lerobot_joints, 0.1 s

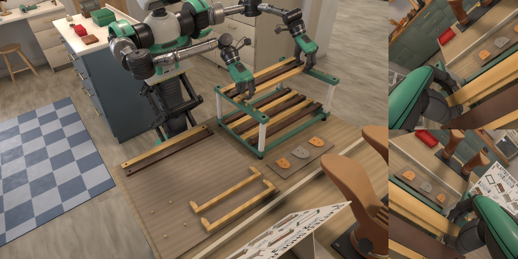R joints 98 9 -85 82 55 -83 73, 569 81 239, 1 1 -100, 100 0 1, 23, tips 15 27 124, 24 65 126, 6 65 125, -10 43 56, -22 42 51. L joints 102 76 -90 93 79 -60 20, 569 416 238, 0 1 -100, -100 0 0, 23, tips 15 -27 124, 23 -65 125, 7 -65 125, -10 -43 56, -22 -42 51. Torso joints 246. Base. Camera 1251 -521 839, -68 35 -65, 53 84 -11
{"right_j1.pos": 98.4, "right_j2.pos": 9.3, "right_j3.pos": -85.1, "right_j4.pos": 82.0, "right_j5.pos": 55.1, "right_j6.pos": -83.5, "right_j7.pos": 73.1, "right_grip.pos": 24, "right_thumb_x.pos": 14.9, "right_thumb_y.pos": 27.0, "right_thumb_z.pos": 124.3, "right_index_x.pos": 24.2, "right_index_y.pos": 64.8, "right_index_z.pos": 125.8, "right_middle_x.pos": 6.4, "right_middle_y.pos": 65.2, "right_middle_z.pos": 125.0, "right_ring_x.pos": -10.0, "right_ring_y.pos": 43.1, "right_ring_z.pos": 55.7, "right_little_x.pos": -21.5, "right_little_y.pos": 41.6, "right_little_z.pos": 50.8, "left_j1.pos": 102.5, "left_j2.pos": 76.3, "left_j3.pos": -90.0, "left_j4.pos": 93.4, "left_j5.pos": 79.2, "left_j6.pos": -60.0, "left_j7.pos": 20.2, "left_grip.pos": 24, "left_thumb_x.pos": 15.0, "left_thumb_y.pos": -27.4, "left_thumb_z.pos": 124.5, "left_index_x.pos": 23.5, "left_index_y.pos": -65.1, "left_index_z.pos": 125.5, "left_middle_x.pos": 6.5, "left_middle_y.pos": -65.3, "left_middle_z.pos": 125.1, "left_ring_x.pos": -10.2, "left_ring_y.pos": -43.4, "left_ring_z.pos": 55.7, "left_little_x.pos": -22.0, "left_little_y.pos": -42.0, "left_little_z.pos": 51.1, "t1.pos": 245.7, "forward.pos": 0.0, "left.pos": 0.0, "turn_left.pos": 0.0}

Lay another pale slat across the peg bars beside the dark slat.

{"right_j1.pos": 98.2, "right_j2.pos": 9.3, "right_j3.pos": -85.2, "right_j4.pos": 82.1, "right_j5.pos": 55.0, "right_j6.pos": -83.4, "right_j7.pos": 73.1, "right_grip.pos": 17, "right_thumb_x.pos": 14.9, "right_thumb_y.pos": 29.0, "right_thumb_z.pos": 123.8, "right_index_x.pos": 24.2, "right_index_y.pos": 63.8, "right_index_z.pos": 125.3, "right_middle_x.pos": 6.3, "right_middle_y.pos": 64.7, "right_middle_z.pos": 124.5, "right_ring_x.pos": -10.1, "right_ring_y.pos": 43.4, "right_ring_z.pos": 55.5, "right_little_x.pos": -21.1, "right_little_y.pos": 41.5, "right_little_z.pos": 50.8, "left_j1.pos": 102.3, "left_j2.pos": 76.2, "left_j3.pos": -90.1, "left_j4.pos": 93.5, "left_j5.pos": 79.1, "left_j6.pos": -59.8, "left_j7.pos": 20.4, "left_grip.pos": 17, "left_thumb_x.pos": 15.5, "left_thumb_y.pos": -29.4, "left_thumb_z.pos": 124.0, "left_index_x.pos": 23.5, "left_index_y.pos": -64.1, "left_index_z.pos": 125.0, "left_middle_x.pos": 6.6, "left_middle_y.pos": -64.8, "left_middle_z.pos": 124.6, "left_ring_x.pos": -10.3, "left_ring_y.pos": -43.7, "left_ring_z.pos": 55.5, "left_little_x.pos": -21.4, "left_little_y.pos": -41.5, "left_little_z.pos": 51.5, "t1.pos": 245.8, "forward.pos": 0.0, "left.pos": 0.1, "turn_left.pos": 0.0}
